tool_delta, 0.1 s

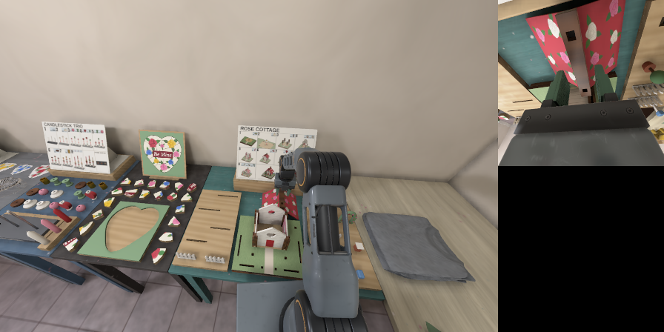R 172 655 552, 1 100 0, 99 -1 -12, 44. Base. Camera 766, 0 66 75, 100 0 0

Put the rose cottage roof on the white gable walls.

R500499505 B500500500
